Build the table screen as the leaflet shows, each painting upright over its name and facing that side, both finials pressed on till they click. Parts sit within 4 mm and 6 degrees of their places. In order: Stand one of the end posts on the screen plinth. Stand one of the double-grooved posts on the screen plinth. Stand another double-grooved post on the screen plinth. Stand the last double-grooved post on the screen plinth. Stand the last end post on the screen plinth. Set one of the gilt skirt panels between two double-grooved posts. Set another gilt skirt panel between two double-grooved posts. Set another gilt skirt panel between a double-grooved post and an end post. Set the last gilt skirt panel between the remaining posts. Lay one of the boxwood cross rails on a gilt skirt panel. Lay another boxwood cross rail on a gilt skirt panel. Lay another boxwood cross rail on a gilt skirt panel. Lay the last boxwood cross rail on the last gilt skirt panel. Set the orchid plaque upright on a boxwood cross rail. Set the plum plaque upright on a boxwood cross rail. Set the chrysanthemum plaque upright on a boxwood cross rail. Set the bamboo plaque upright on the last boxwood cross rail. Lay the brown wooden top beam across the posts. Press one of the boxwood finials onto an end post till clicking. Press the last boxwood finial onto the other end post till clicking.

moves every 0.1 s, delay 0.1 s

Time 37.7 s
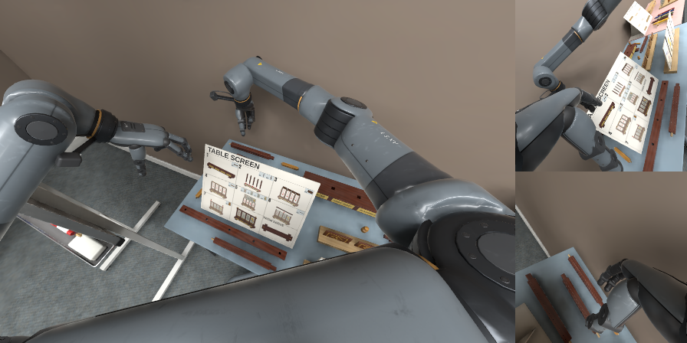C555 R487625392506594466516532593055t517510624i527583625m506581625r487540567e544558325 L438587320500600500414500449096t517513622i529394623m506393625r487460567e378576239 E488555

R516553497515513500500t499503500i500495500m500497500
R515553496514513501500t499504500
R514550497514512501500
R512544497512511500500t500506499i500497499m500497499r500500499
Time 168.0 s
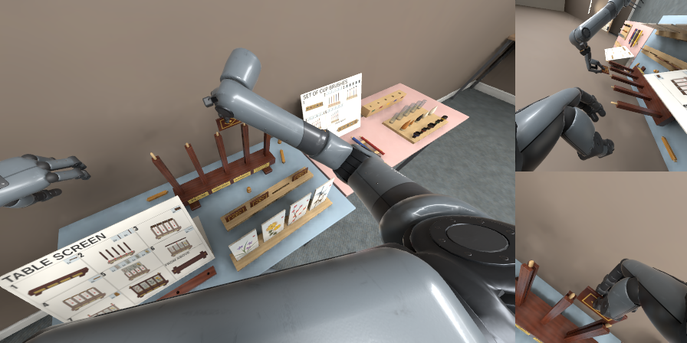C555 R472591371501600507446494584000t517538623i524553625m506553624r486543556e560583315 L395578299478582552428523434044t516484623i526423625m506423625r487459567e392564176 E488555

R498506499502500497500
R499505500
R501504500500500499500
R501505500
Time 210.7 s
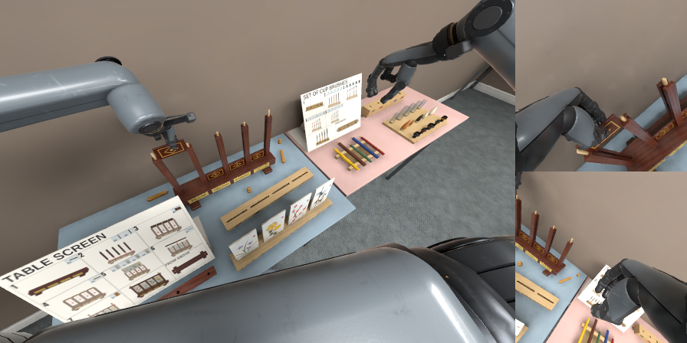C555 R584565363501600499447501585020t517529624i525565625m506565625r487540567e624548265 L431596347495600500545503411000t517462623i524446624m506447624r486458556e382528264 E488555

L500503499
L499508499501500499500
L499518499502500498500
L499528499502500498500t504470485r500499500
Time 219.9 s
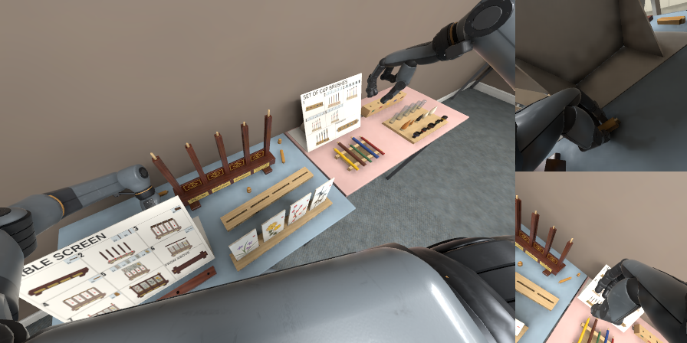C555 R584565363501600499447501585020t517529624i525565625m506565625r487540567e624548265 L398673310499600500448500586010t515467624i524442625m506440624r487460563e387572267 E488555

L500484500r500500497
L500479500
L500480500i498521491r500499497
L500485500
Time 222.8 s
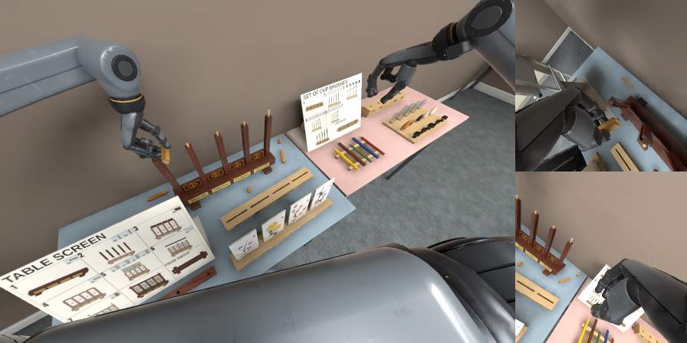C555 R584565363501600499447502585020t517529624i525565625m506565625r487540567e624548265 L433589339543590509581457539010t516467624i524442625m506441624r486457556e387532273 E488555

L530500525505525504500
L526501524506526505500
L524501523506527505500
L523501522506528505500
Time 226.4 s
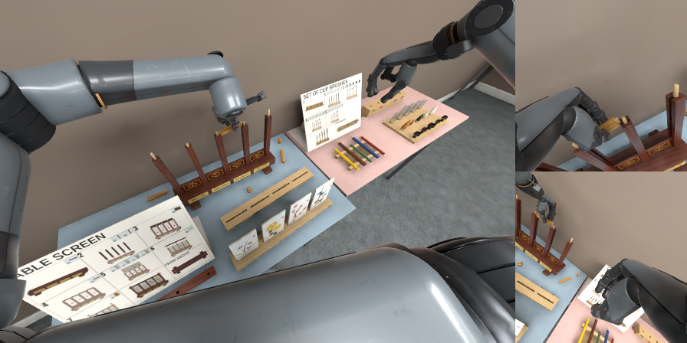C555 R584565363501600499447501585020t517529624i525565625m506565625r487540567e624548265 L476600374510598517556509418010t516467624i524442626m506441624r486457556e414531296 E488555

L500505500
L500506500
L500506500499500502500
L501505501498500504500
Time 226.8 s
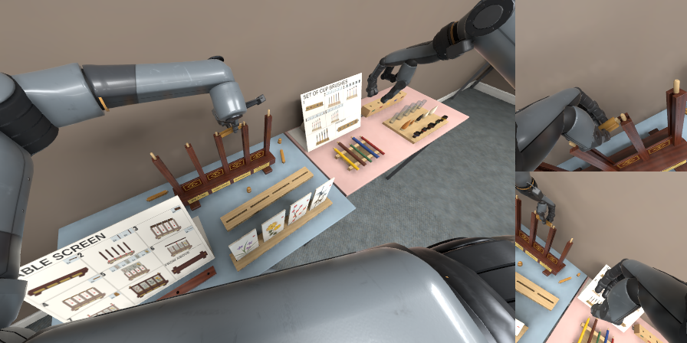C555 R584565363501600499447502585020t517529624i525565625m506565625r487540567e624548265 L476602374509598517556509417010t516467624i524442626m506441624r486457556e415532296 E488555

L501503501498500504500
hold
L500500500
hold
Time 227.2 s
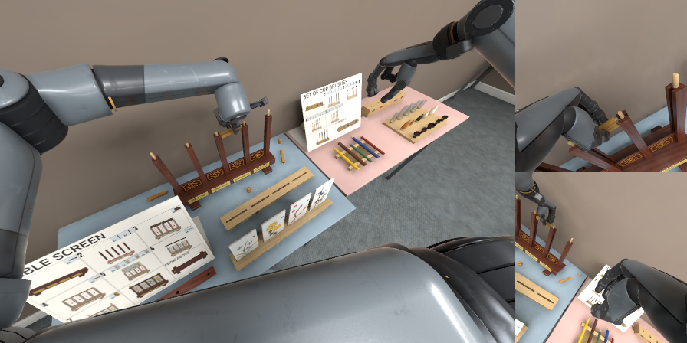C555 R584565363501600499447501585020t517529624i525565625m506565625r487540567e624548265 L476603374506599515555509417010t516467624i524442626m506441624r486457556e416533297 E488555

hold
L501503500499500502500
L502508501498500504500
L503517501498500505500
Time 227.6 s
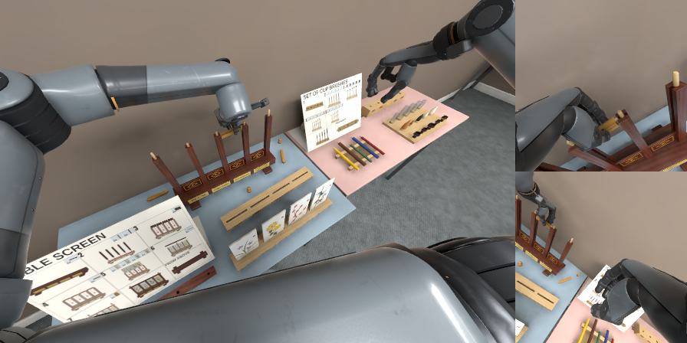C555 R584565363501600499447501585020t517529624i525565625m506565625r487540567e624548265 L476605374503599513555510417010t516467624i524442626m506441624r486457556e419533298 E488555

L502527501498500505500
L502536500499500503500
L501543500
L499545500500500501500
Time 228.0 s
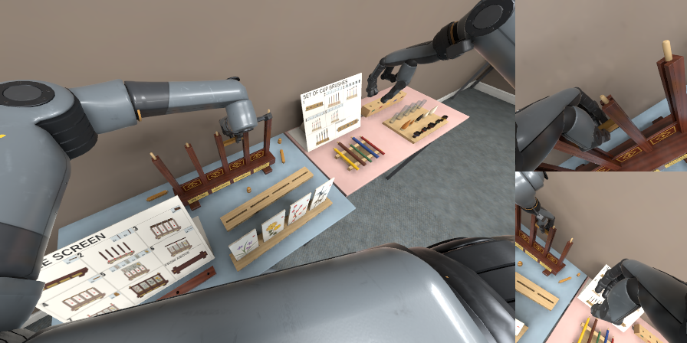C555 R584565363501600499447501585020t517529624i525565625m506565625r487540567e624548265 L477618375498599511555511417010t516467624i524442626m506441624r486457556e423538300 E488555

L499545500
L500544499
L500541499
L500531500
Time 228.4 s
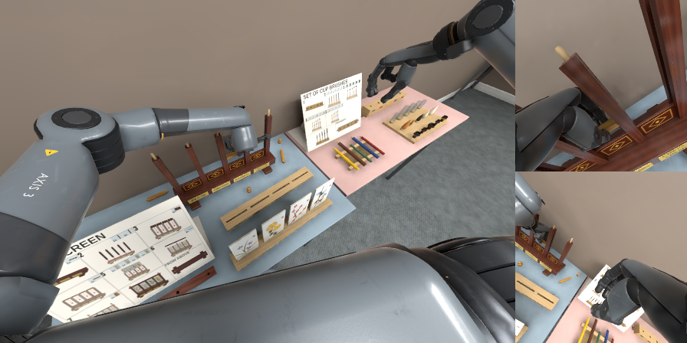C555 R584565363501600499447502585020t517529624i525565625m506565625r487540567e624548265 L476640375497599511555511417010t516467624i524442626m506441624r486457556e429551301 E488555

L500522500t505473489i499517493m500512494
L500512500t502490497i500506498m500504498
L500506499t500501500i500499500m500499500
Lt500501500i500499500
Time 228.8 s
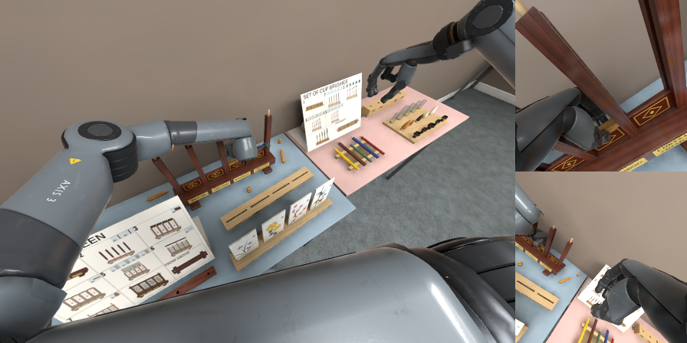C555 R584565363501600499447502585020t517529624i525565625m506565625r487540567e624548265 L476646375497599511555511417011t516468624i525441626m506440624r486457556e431555301 E488555

Lt500501500i500498500m500498500
Lt500502500i500498500m500498500
Lt500505500i501494500m500494500r500501502
Lt500509500i501489499m500490500r500501505
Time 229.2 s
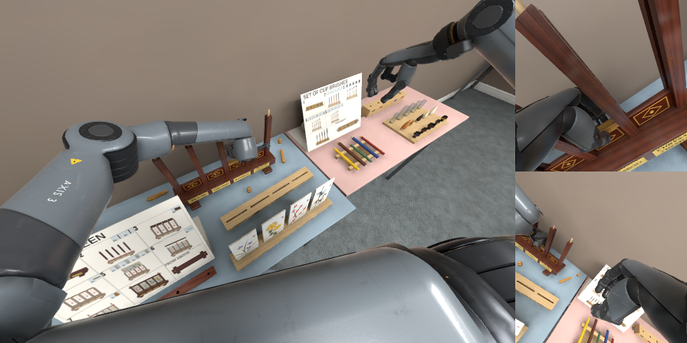C555 R584565363501600499447502585020t517529624i525565625m506565625r487540567e624548265 L477647375497599511555511417018t516471624i525437626m506437625r486457557e431555301 E488555

Lt500506500i501492499m500493500r500501505
Lm500497500r500501505
Lt501500500r500501505
R503500499 L500496500r500501504
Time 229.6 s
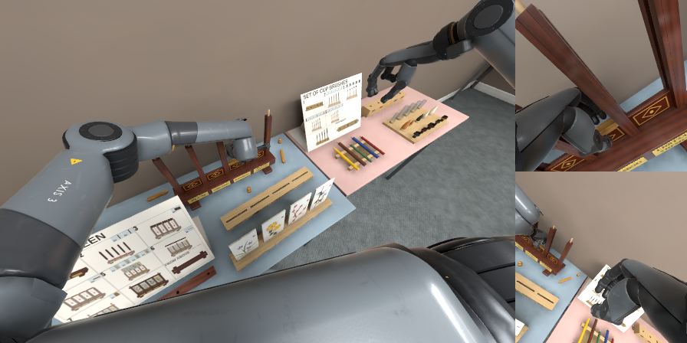C555 R584565363501600499447501585020t517529624i525565625m506565625r487540567e624548265 L477646375497599511555511417031t516477624i526429625m506430625r487459563e431556301 E488555

R507500497 L500489500r500501503
R515500493 L500478500
R523500489 L500466499r500500501
R530499485e501514489 L500457499i500501500
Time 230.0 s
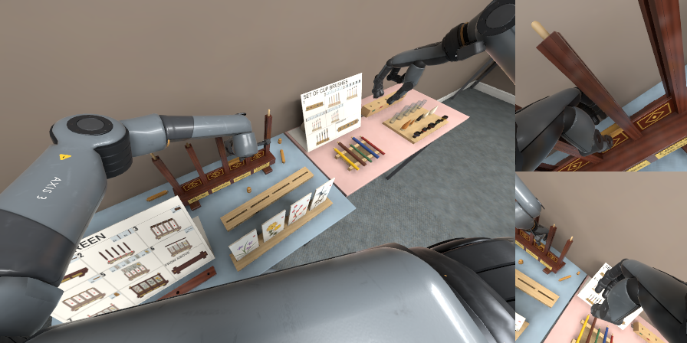C555 R591565360501600499447501585020t517529624i525565625m506565625r487540567e624552262 L477637374497599511554511417031t517477624i526429625m506430625r487460566e429550301 E488555

R534499483e501513486 L500452500
R533500483 L500450500
R531500485 L500449500
R524499489 L499449500e489477495
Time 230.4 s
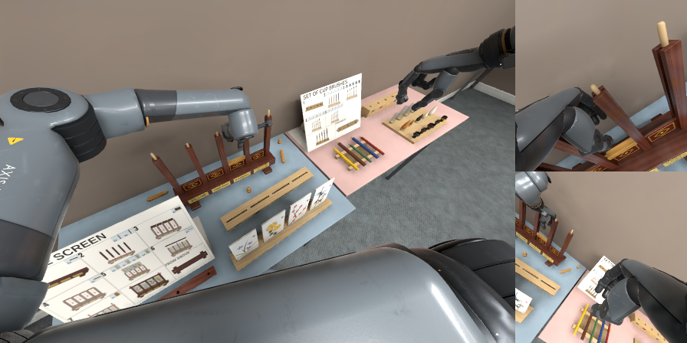C555 R605565353501600499447501585020t517529624i525565625m506565625r487540567e624559257 L477615375497599512555511417030t517477624i526430625m506430625r487460566e424537300 E488555

R516499492 L499450500
R508500496 L497453496
R503500499 L494456490
L488462482
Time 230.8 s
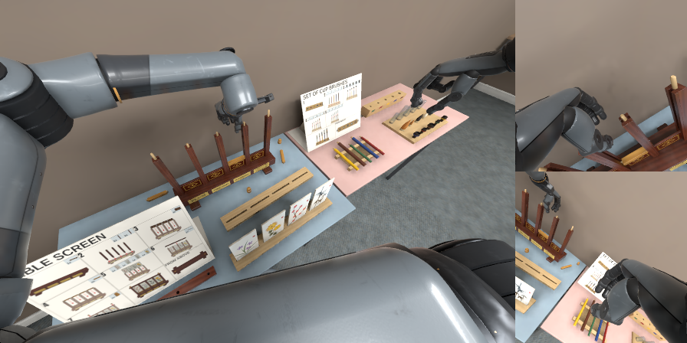C555 R610565351501600499447501585020t517529624i525565625m506565625r487540567e624560255 L476597373497599511555511417030t517477624i526430625m506430625r487460566e420530298 E488555

L482469473
R499499499 L479474469
L479478468
L483485473
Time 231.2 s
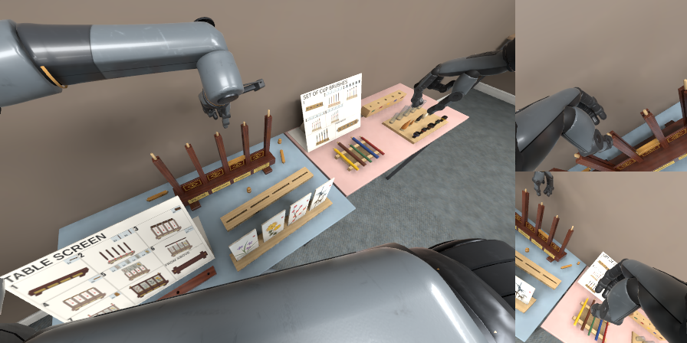C555 R610565351501600499447502585020t517529624i525565625m506565625r487540567e624560256 L467582359498599512554511417030t517477624i526430625m506430625r487460566e407519288 E488555

L488491482
L494495491
hold
L500500500
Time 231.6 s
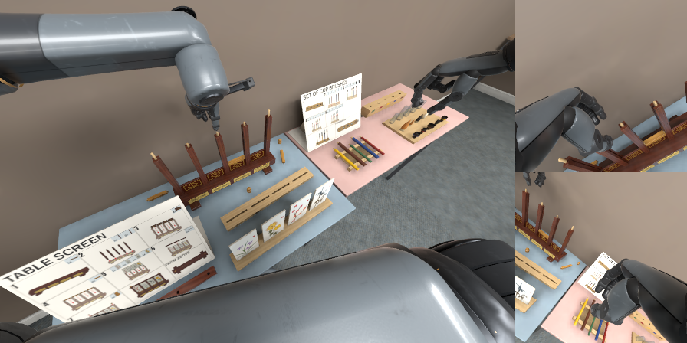C555 R610565351501600499447502585020t517529624i525565625m506565625r487540567e624560256 L464579354497599512555511417030t517477624i526430625m506430625r487460566e403517285 E488555

hold
hold
B501500503
B503500513
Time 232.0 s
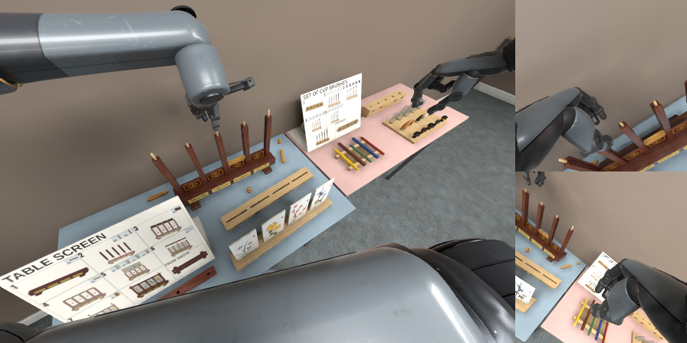C555 R610565351501600499447502585020t517529624i525565625m506565625r487540567e624560256 L464579354497599511555511417030t517477624i526430625m506430625r487460566e402517285 E488555

B505500527
R498500502 L498501501 B507500541
R496500503 B509500552
L496501501 B512501561
